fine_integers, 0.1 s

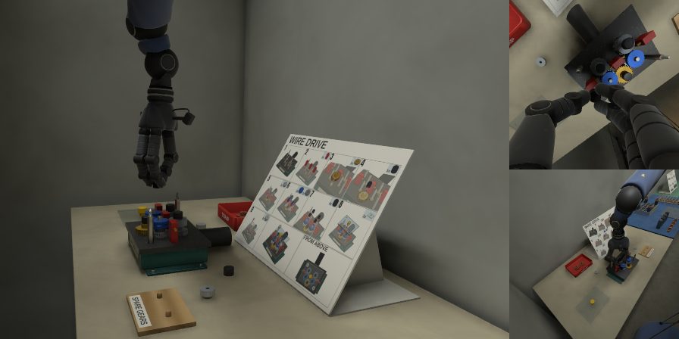R 570 -55 159, -5 -4 -100, -72 -69 6, 5, tips 0 -17 176, 15 11 177, -15 11 177. Camera 340 -1029 323, 44 89 -14, 90 -44 3
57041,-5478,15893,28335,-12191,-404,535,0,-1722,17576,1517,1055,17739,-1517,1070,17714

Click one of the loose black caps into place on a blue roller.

55617,-8499,14496,28240,-12259,-477,0,0,231,16694,1517,-375,17103,-1517,-355,17083
